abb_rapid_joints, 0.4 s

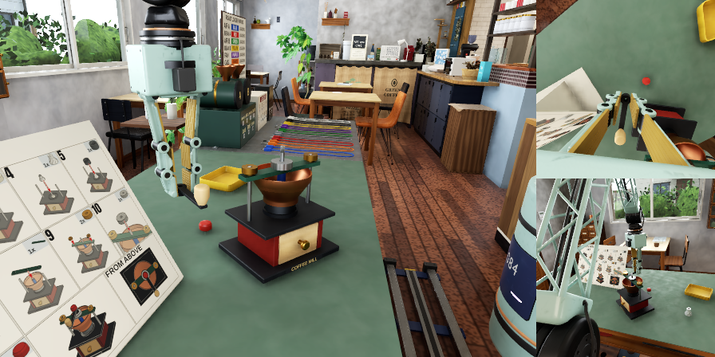R joints -5 38 104 0 40 47, 780 70 141, -2 0 -100, -66 -75 1, 23. Torso joints 145. Camera 503 674 380, 17 -93 -34, -98 -19 2
MoveAbsJ [-5.3,37.7,103.9,0.2,39.6,46.6], vmax, fine, tool0;
g_MoveTo 22.7;
Set_torso [144.6];

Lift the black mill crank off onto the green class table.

MoveAbsJ [-5.5,43.3,106.5,-0.2,30.1,46.6], vmax, fine, tool0;
g_MoveTo 0.0;
